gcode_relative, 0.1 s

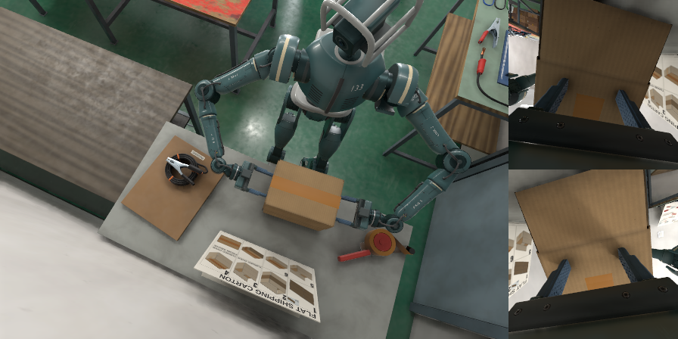R 470 -146 124, 4 98 -18, -100 4 0, 80. L 481 148 123, -4 -98 -18, 100 -4 -1, 80. Base. Camera 761 -148 1162, -31 -6 -95, -28 96 3

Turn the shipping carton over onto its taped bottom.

T1 G91 G1 X0.0 Y0.0 Z0.0 A0.0 B0.0 C0.0 S80.2
T2 G91 G1 X0.0 Y0.0 Z0.0 A0.0 B0.0 C0.0 S80.4
